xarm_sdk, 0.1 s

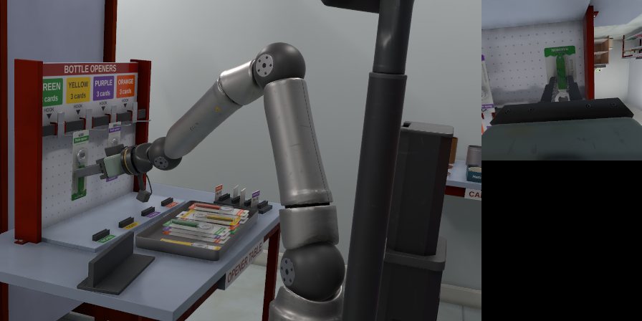R 650 -182 951, 95 1 -32, -1 100 -1, 22. Base. Camera -153 1003 1279, 32 -93 -19, -94 -34 7
arm.set_servo_cartesian([650.0, -181.9, 951.3, -178.6, 71.3, -177.9])
arm.set_gripper_position(172)
base.move(0.0, 0.0, 0.0)

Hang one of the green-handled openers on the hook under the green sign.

arm.set_servo_cartesian([657.9, -181.4, 949.7, -178.6, 71.2, -177.9])
arm.set_gripper_position(1)
base.move(0.0, -0.2, 0.0)
